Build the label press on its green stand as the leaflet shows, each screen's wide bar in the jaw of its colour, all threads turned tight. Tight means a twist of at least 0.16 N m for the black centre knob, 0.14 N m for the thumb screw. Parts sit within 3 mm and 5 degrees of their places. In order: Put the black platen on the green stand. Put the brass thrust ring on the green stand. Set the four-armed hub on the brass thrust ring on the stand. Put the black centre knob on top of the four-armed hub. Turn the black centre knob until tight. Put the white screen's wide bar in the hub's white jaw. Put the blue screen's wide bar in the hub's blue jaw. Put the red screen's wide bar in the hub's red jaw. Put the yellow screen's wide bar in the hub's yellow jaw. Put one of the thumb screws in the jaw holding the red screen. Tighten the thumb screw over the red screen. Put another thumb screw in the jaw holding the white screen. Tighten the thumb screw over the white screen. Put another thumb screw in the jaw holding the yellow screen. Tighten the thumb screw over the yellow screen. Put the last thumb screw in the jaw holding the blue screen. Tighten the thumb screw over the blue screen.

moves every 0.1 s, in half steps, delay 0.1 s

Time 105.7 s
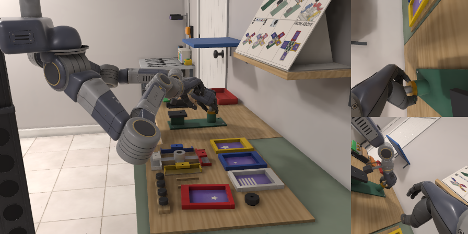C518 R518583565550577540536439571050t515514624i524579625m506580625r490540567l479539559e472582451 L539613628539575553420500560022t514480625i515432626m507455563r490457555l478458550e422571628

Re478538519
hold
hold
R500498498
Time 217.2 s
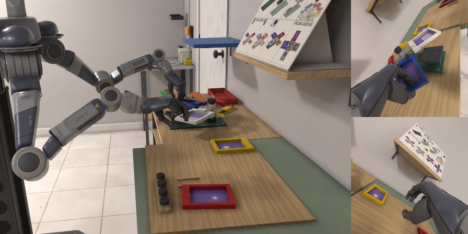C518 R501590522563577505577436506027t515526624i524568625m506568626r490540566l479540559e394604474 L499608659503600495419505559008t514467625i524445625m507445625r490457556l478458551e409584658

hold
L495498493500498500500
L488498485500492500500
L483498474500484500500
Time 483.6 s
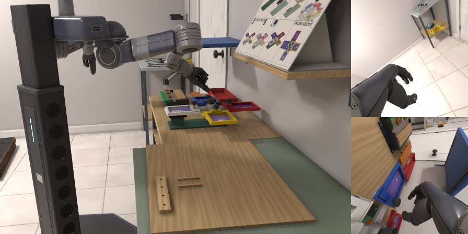C518 R535593649574566489512503599021t514522625i515572625m507544574r490540566l479539560e510525558 L372590767500600499523500403034t515478624i524429625m506429625r490459566l479461560e315564702

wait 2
Rt500497500i500505501m499500504
Rt500486502i501516502m499502521
Rt500475500i503524500m498522542
Rt501472498i507524499m498555545
Rt501479497i507519497m501555528
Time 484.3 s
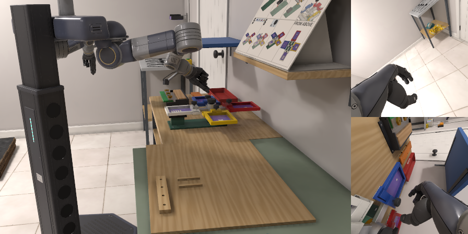C518 R535593649574566489512503599054t514504626i517592627m505553608r490540566l479539560e510525558 L372590767500600499523500403034t515478624i524429625m506429625r490459566l479461560e315565702

Ri505510498m502541508
Rm502517500
Ri501501500
R500498496
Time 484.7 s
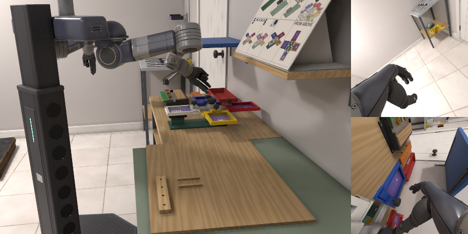C518 R535593649574566489512503599096t515488623i523606624m506605626r490540566l479539560e510525558 L372590767500600499523500403034t515478624i524429625m506429625r490459566l479461560e315565702

R500496496500496502500e497502494
R500494498498494504500e498508484
R500496498498496504500e500534484
Re502560482
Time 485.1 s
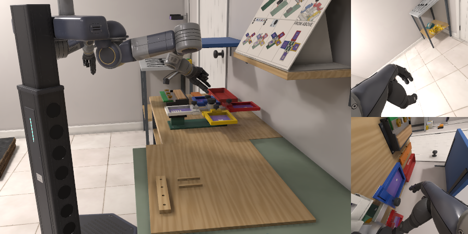C518 R535592649573568490510504599096t515488623i523605625m506606626r490540566l479539560e510528555 L372590767500600499523500403034t515478624i524429625m506429625r490459566l479461560e315564702

Re501574478
Re498580482
Re494580487
Re491580493
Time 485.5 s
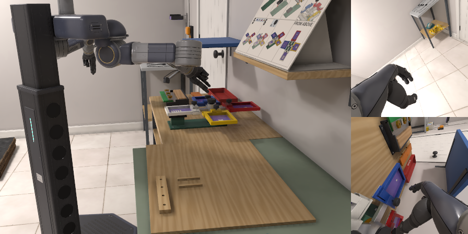C518 R535592649572568490509504599096t515488623i523605625m506606626r490540566l479539560e509545551 L372590767500600499523500403034t515478624i524429625m506429625r490459566l479461560e315565702

Re487580495
Re482586500
Re479584507
R502496498500498504500t500512502i500492501m500493500e482558504
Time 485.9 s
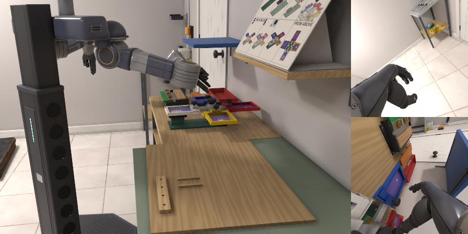C518 R535592649572568491509504599096t515488623i523605625m506606626r490540566l479539560e505563551 L372590767500600499523500403034t515478624i524429625m506429625r490459566l479461560e315564702

R502492496497490512500t500517502i500488501m500488500
R502488496494482519500t500515501m500489500
R503484496493478525500t500510500m500489500
R503482496493478527500t500509500i500494499m500488500
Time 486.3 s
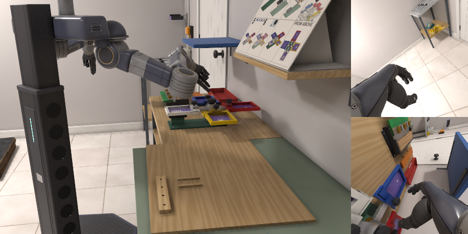C518 R535591649566575495499508600074t515504625i523592626m506594626r490540566l479539560e505560549 L372590767500600499523500403034t515478624i524429625m506429625r490459566l479461560e315564702

R503482496495478527500t500512500i500491500m500488500
R502486498495476527500t500511500i500490500m500488500
R504492498493476527500t500509500i500490500m500488500
R504498498493478527500t500507500i500489500m500495500
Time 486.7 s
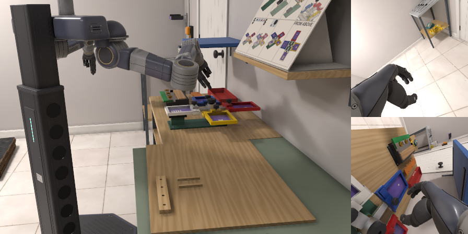C518 R535588649550587501480510598049t515517625i523583626m506579626r490540566l479539560e507555549 L372590767500600499523500403034t515478624i524429625m506429625r490459566l479461560e315564702

R502504496493478529500t500502500i500490500m500494500
R502508498495476529500t500503500
R502510498495476529500t500503499i500498499m500496499
R504512498493476527500t500502500i500499500m500499500
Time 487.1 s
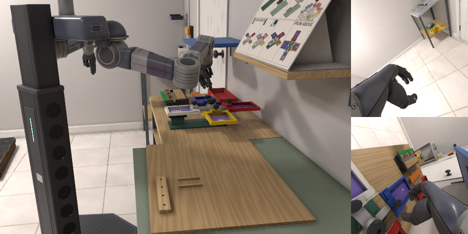C518 R535590648530595504462508592035t515521625i523572626m506572626r490540566l479539560e508556554 L372590767500600499523500403034t515478624i524429625m506429625r490459566l479461560e315564702

R504512498493476527500
R504512498493476527500t500499500
R504512498493478525500
R502510500494484519500
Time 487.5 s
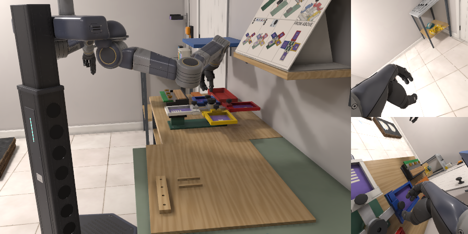C518 R536592648509600502445503583034t515522625i523571626m506571626r490540566l479539560e511556564 L372590767500600500523500403034t515478624i524429625m506429625r490459566l479461560e315564702

R500504500497490512500
R500502498499494506500
hold
hold
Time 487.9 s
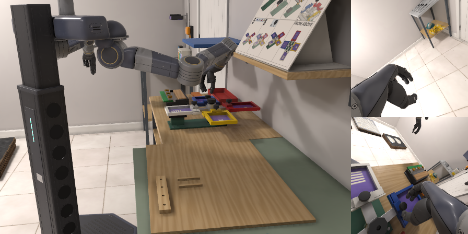C518 R536594648500600501438500579034t515522625i523571626m506571626r490540566l479539560e512556568 L372590767500600499523500403034t515478624i524429625m506429625r490459566l479461560e315564702

R498498498500500500500
hold
R500502498
R500510498498500500500e500496502
R500520500
R500528500
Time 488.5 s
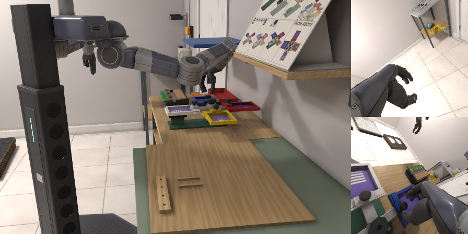C518 R536595648500600500438500579034t515522625i523571626m506571626r490540566l479539560e512556568 L372590767500600500523500403034t515478624i524429625m506429625r490459566l479461560e315564702

R500530498t500505500i500494500m500494500
R500520498
R498510498t500505500i500493500m500494500
R498502498t500505500i500493500m500494500
